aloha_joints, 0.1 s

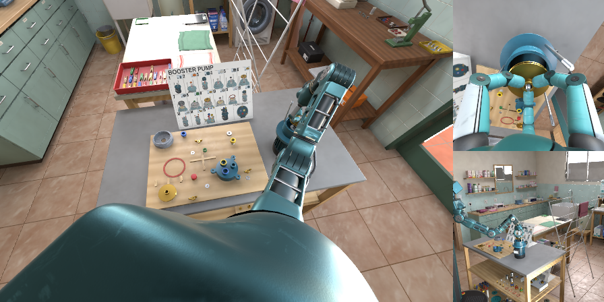R joints -3 52 79 19 -95 158, 650 68 225, 0 0 -100, -84 -55 0, 16, tips 0 -16 136, 14 8 136, -15 9 136. Torso joints 636. Base. Head 34 57. Camera 87 39 737, 45 31 -84, 56 -83 0
[-0.058, 0.914, 1.377, 0.326, -1.655, 2.757, 0.11, 0.000, -0.016, 0.136, 0.014, 0.008, 0.136, -0.015, 0.009, 0.136, 0.636, 0.000, 0.000, 0.000, 0.600, 0.999]

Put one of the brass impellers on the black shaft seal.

[-0.058, 0.878, 1.366, 0.325, -1.610, 2.742, 0.01, 0.000, -0.008, 0.130, 0.000, 0.002, 0.126, -0.001, 0.003, 0.127, 0.636, 0.000, 0.000, 0.000, 0.599, 0.999]
